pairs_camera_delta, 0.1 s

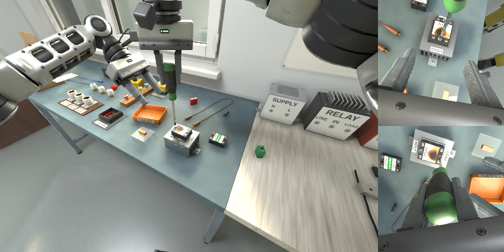R -48 -122 354, 0 74 67, -100 1 -1, 29. L -117 -96 426, 60 75 28, -44 60 -67, 64. Base. Head 6 42. Camera 398, 0 -74 -67

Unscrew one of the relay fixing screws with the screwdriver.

R: position x=-1 y=-1 z=+0 rotation rx=+0.0 ry=+22.2 rz=+19.4 grip=-10 | L: position x=+0 y=+0 z=+0
